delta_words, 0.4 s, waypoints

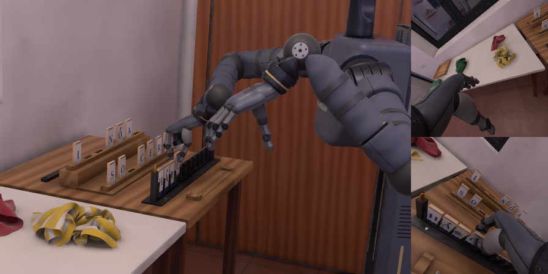R -48 563 1902, -3 100 0, -94 -3 33, 3, tips 15 37 124, 24 56 125, 6 56 125, -10 43 56, -22 41 51. L 93 361 1342, 0 100 0, 100 0 3, 96, tips 15 12 123, 21 -106 124, 4 -106 125, -13 -107 122, -28 -104 102. Base. Camera 654, 2 25 97, 100 -6 0

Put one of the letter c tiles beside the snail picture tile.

R down 16 near 1 tipaway 0 open 9t500495500i500505500m500505500r500500500l500500500 B500500500
